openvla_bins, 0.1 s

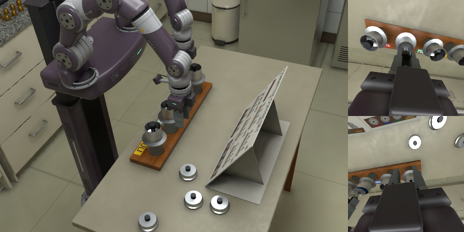R 28 11 1359, 6 74 67, -42 63 -65, 36. L 40 -167 1559, 6 74 67, -42 63 -65, 24. Base. Camera 1137, -7 -74 -67

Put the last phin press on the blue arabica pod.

128 128 128 128 128 128 98 127 131 132 128 128 128 32 128 128 128
